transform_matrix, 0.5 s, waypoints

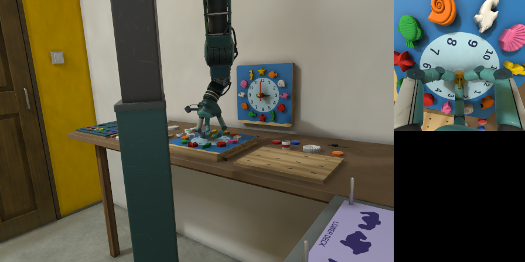R 107 369 36, 0 0 -100, 85 52 0, 20, tips 0 -17 135, 16 9 136, -16 9 136. Base. Camera -71 -733 325, 11 97 -22, 99 -13 -6
matrix: -0.522 0.853 0.003 0.107 0.853 0.522 -0.004 0.369 -0.005 0.000 -1.000 0.036; gripper: 0.020; thumb: 0.000 -0.017 0.135; index: 0.016 0.009 0.136; middle: -0.016 0.009 0.136
base: 0.000 0.000 0.000

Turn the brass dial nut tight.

matrix: 0.502 0.865 0.002 0.108 0.865 -0.502 -0.003 0.369 -0.002 0.004 -1.000 0.035; gripper: 0.005; thumb: 0.000 -0.003 0.125; index: -0.005 -0.003 0.118; middle: 0.005 -0.003 0.118
base: 0.000 0.000 -0.001
